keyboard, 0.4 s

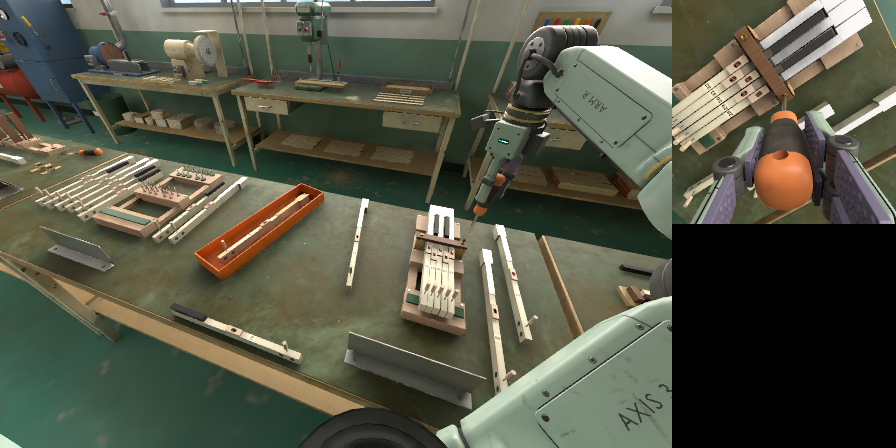R 331 296 452, 0 100 1, 81 -1 59, 32. Base. Camera 539, 0 66 76, 100 0 0

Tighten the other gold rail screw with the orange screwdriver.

> a1 w1 e51 j1 x10
